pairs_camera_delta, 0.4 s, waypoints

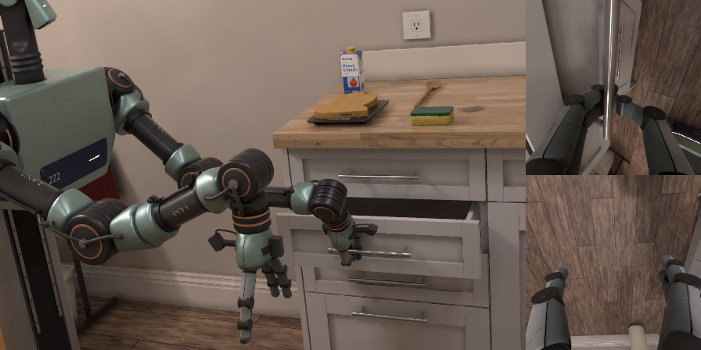R 2 222 1158, 12 95 30, 40 -32 86, 126, tips 0 -75 146, 12 74 147, -12 74 147. L 216 195 1695, 32 60 73, -25 80 -55, 0, tips 0 -1 140, 12 -2 145, -12 -2 145. Camera 1362, -12 -95 -30

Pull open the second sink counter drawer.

R: position x=+0 y=+0 z=+0 rotation rx=+0.0 ry=+0.1 rz=-0.1 | L: position x=-34 y=+27 z=-78 rotation rx=-7.0 ry=+0.0 rz=+2.9 grip=+1 thumb thumb_x=+0 thumb_y=-18 thumb_z=-13 index index_x=+0 index_y=+21 index_z=-13 middle middle_x=+0 middle_y=+21 middle_z=-13
